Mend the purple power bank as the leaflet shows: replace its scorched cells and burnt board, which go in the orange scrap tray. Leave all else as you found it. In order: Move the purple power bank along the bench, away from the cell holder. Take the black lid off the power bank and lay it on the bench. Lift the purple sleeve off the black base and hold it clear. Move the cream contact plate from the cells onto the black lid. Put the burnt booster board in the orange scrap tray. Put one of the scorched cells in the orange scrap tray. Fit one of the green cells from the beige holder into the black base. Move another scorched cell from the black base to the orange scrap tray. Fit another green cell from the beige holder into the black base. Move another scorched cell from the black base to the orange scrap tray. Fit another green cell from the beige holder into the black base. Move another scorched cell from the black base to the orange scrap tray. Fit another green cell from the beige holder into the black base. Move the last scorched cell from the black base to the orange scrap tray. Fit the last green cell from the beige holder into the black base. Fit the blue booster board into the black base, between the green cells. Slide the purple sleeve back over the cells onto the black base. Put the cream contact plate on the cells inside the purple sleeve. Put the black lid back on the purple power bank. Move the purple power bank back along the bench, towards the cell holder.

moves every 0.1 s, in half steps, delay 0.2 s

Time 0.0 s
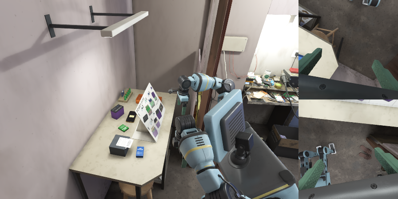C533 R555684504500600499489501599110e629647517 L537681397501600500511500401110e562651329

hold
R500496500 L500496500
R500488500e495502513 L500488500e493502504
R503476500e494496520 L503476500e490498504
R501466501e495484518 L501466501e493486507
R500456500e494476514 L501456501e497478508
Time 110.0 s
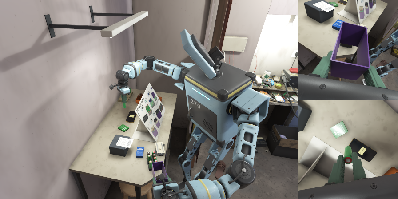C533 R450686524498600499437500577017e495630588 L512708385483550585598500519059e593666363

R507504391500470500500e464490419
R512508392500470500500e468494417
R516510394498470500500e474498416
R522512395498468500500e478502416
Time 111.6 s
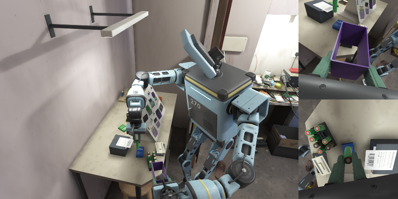C533 R482704439500600497400500494017e487636517 L512708385483550585598500519059e593665363

R546520457498484500500e518514458
R526514477498490500500
hold
hold
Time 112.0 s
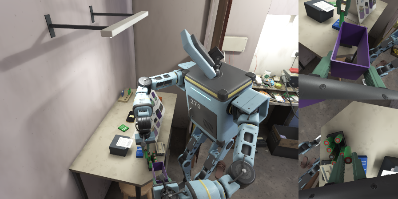C533 R493709429501600497402500481017e491639507 L513708385483550585598500519059e593665363

hold
R504512500504500496500
R510528497505502491500
R514542499507502489500
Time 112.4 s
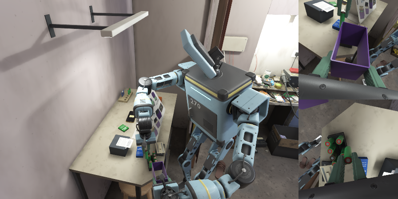C533 R493710429502600497402501481017e491640507 L513708385483550585598500519059e593665363

R514548501509500487500
R512544501507500487500
R508534501505500491500
R504520502504500496500
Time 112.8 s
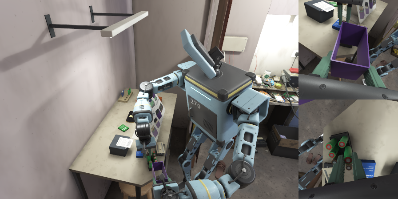C533 R496720429511599503402512482017e494648503 L513708385483550585598500519059e593665363

R500514500
R498508498
R498506496
R498506496
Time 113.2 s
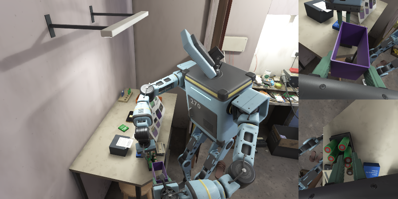C533 R496723429513599504403514482017e495650502 L513708385483550585598500519059e593665363

hold
R500502500495500507500
R504504502491500513500
R504502504e491486511
